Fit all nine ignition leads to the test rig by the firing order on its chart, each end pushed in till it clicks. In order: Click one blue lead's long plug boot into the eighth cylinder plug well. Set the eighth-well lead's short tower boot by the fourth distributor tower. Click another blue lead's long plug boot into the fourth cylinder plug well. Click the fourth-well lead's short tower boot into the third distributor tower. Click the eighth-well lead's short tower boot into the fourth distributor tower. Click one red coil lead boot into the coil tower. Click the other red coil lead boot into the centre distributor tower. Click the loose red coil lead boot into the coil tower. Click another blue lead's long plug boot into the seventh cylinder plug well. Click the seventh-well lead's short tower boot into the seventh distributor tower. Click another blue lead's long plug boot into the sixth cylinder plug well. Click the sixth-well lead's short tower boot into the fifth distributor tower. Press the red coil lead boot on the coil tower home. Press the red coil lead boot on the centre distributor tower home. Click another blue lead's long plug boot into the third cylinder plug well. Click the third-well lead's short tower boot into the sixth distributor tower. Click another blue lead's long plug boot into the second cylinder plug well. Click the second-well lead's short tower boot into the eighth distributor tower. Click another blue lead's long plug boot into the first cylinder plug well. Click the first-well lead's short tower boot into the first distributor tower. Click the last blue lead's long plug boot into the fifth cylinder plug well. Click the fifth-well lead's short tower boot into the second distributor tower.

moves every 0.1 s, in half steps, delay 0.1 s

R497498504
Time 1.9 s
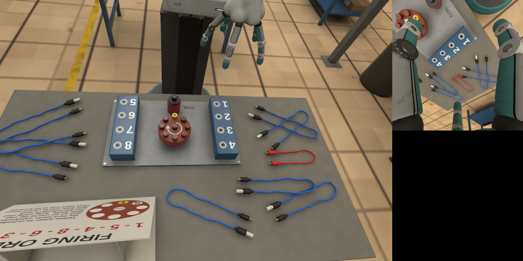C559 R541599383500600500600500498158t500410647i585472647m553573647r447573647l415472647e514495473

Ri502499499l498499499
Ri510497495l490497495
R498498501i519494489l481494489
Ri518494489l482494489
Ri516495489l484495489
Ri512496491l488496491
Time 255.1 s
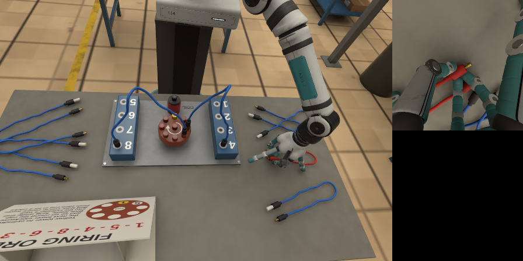C559 R599683335485599501504500600017t500484647i612463630m510514647r491513646l389464631e556570406

Rt500527480i493502506m486480484r514480484l505502504
Rt500526481i493503506r513481485l506502505
Ri494502505m488481486l507502505
Ri494502505r511481486l507502505
Ri494502504l506502505
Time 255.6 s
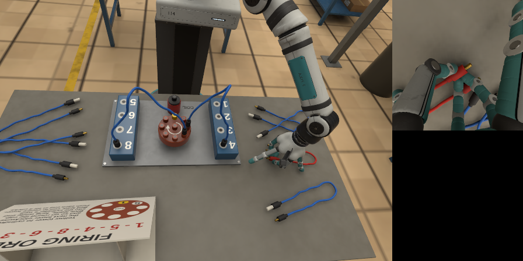C559 R599683335486599500504501600013t500486645i604466637m508513645r493512645l394466635e556569406

R494498505
R494488505
R495472504t500525482i496501503r511480485l505501503
R497452504i494502503
R499442503i496501502m489480486
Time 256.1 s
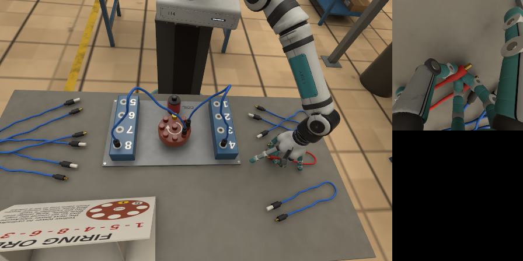C559 R599679335485599501504500600012t500486645i598468641m508513645r493512645l400468640e555564407

R499440503i499500500l504502502
R497454504i498501501l506502503
R498476501
Ri497501502r510479485l506502503
hold
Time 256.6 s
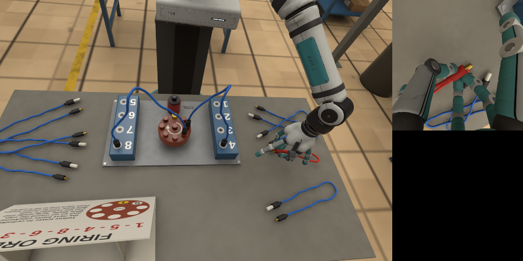C559 R599668336484599500504500600012t500486645i593470644m508512645r493512645l406469643e555558408

R497498504
hold
hold
hold
R491472509501506497500i501500499m490480486l501500501
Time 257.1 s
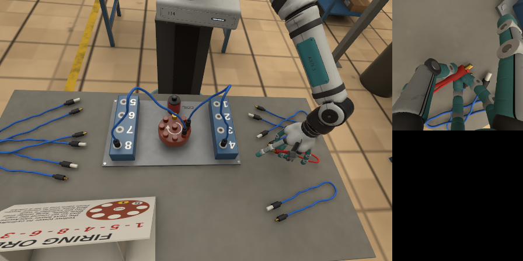C559 R599669336484599501504500600012t500486645i591470645m508512645r492512645l410471645e555559408

R486446516499510494500
R481426525498512492500
R476422534498514492500i498500500m491480486r510479485
R471424545498516492500
R465430560500516491500i497501501
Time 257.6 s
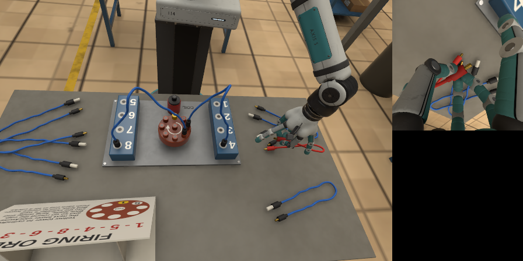C559 R595653342490600501514501599012t500486645i591470644m508512645r492512645l411471645e550542412

R460436573499516489500
R457446577497516490500
R458466552491508495500
R460486522483498502500
R453498509480490505500
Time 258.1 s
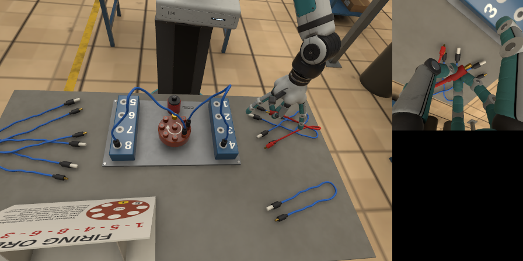C559 R583640357497600493525508597012t500486645i589471645m508512645r492512645l411471645e538515428

R446498509477488502500r509478484
R438496510473488500500
R435494514472486498500
R432496516475484494500
R427498516478484491500
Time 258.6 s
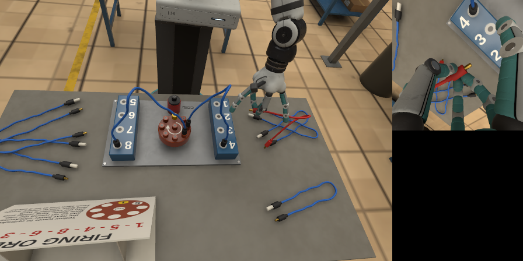C559 R567639359501595469513530594012t500486645i589471645m508512645r492512645l411471645e528506437

R424498517479486488500m492480487
R426498521481488485500
R435498521485490483500
R444498517490494485500
R447500515492496484500
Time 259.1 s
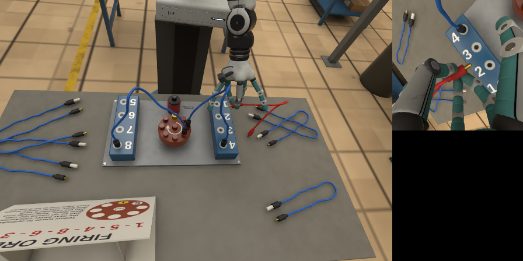C559 R549639363518588456508543590012t500486645i589471645m508512645r493512645l411471645e516500444

R435500518494496478500
R417500525496498469500
R410500531499500461500t499525482m493480487r508478484
R414502533502502459500
R418504533504504458500
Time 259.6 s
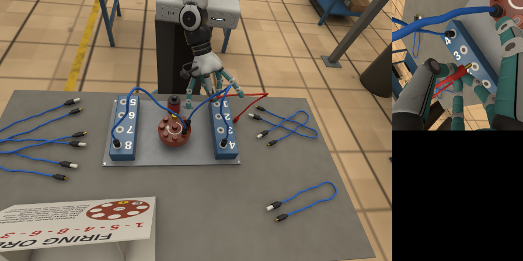C559 R529640370544577454521541589012t500486646i589471645m508512645r493512645l411471645e502499443

R423504533507506454500
R424506535509506451500
R426506536509504451500
R430506534509502451500m494480488r507477485
R436506533508500452500
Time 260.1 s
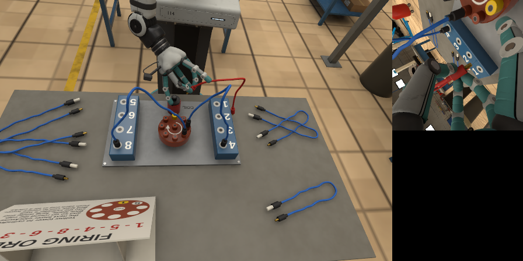C559 R511641379569557456538523590012t500486646i589471645m507512645r493512645l411471645e484506434

R442506533507498454500
R451504528505496460500
R464510522503496470500
R484522512502496486500
R498528505
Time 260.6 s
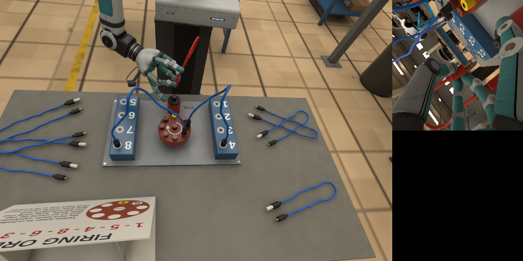C559 R498643386586531460541504591012t500486646i589471645m508512645r493511645l411471645e459522427

R503532501500500500500t499525482m495480488r506477485
R501534502
R499532503
R501526502
R501514502
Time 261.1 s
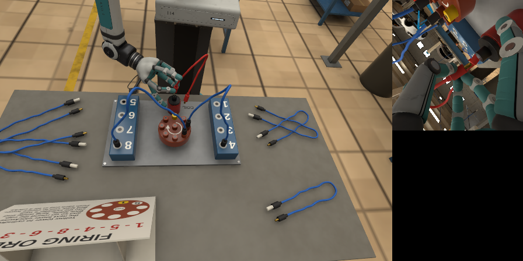C559 R498652386587530461540503592012t500485646i589471645m508511645r493511645l411471645e454532422

Rt499526482m496481489
hold
hold
hold
hold
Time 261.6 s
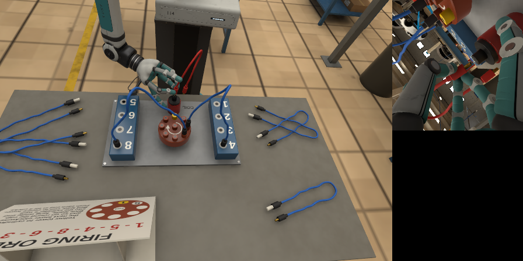C559 R498653386587531461540504592012t500485646i589471645m508511645r493511645l411471645e453533421

hold
hold
hold
Rt499526481m497481489r505477485
hold
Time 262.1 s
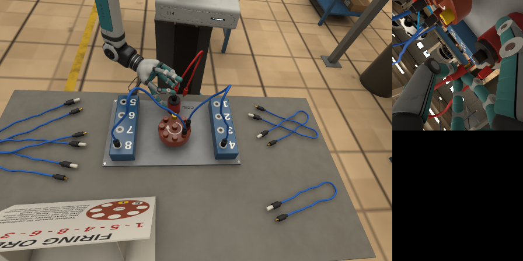C559 R498653386587531461540504592012t500485646i589471645m508511645r493511644l411471645e454533421

hold
hold
hold
hold
hold
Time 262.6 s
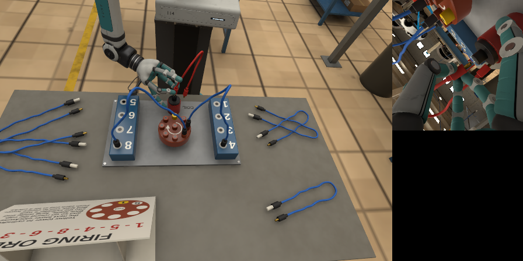C559 R498653386587531461540504592012t500485646i589471645m508511645r493511644l411471645e454533421

hold
R504502503t499526481m498481490r504477485
R504506503
R504508503
R501508502
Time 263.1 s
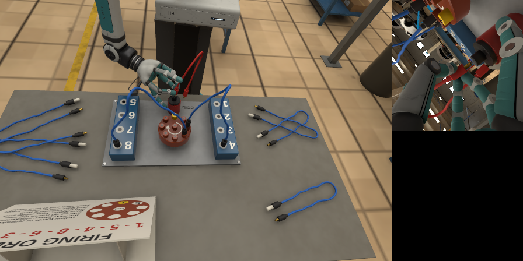C559 R499654386587531461540504592012t500485646i589471645m508511645r493511644l411471645e453534421

R501506502
R501504502
R501504502
R501504502
hold
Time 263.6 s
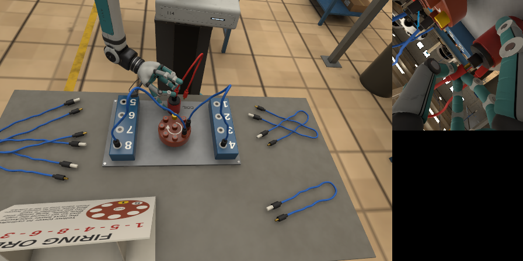C559 R499656386587531461540504592012t500485646i589471645m508511645r492511644l411471645e453536420

hold
Rt499527481m499482491r504477486
hold
hold
hold
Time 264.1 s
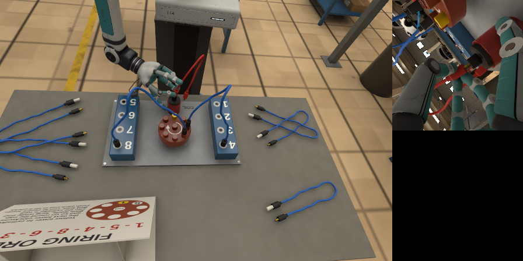C559 R499656386587531461540504592012t500485646i589471645m508511645r492511645l411471645e453536420

R499502503500500496500t499525482m501483492r503477486
R495504504501500493500t499523484m502484493r501479488
R495504504501500493500t499522485m503486494r500480489
R498506505499500494500t499521487m504487495r500481490
R500508504t499521487m505487495r499482490
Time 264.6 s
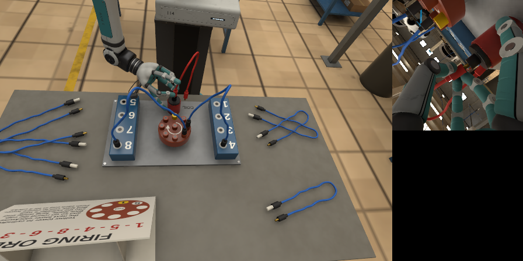C559 R498656386588526461540502591012t500485646i589471645m508511645r492510645l411471645e450539419

R502508504t499520488m505488496r499482491
R502508504t499520487r499483491
R502512504t499520488r500484492
R502514504t499520488m506489497
R504514503t499520488
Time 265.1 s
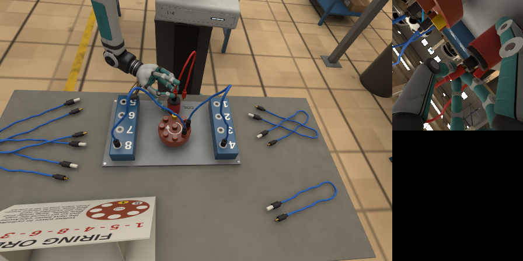C559 R498658386588525460541502591013t500484647i589471645m508510645r490510645l411471645e449541419

Rt499520488
Rt499520488m506490497
R504506503t499520488r501485492
Rt499520488
Rt499520487
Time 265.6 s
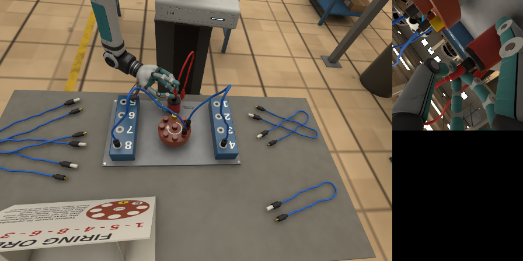C559 R498659386588525460541502591013t500484647i589471645m508510645r490510645l411471645e449542419

Rt498520487
Rt498520487
Rt498520487
Rt498520487
Rt498520487
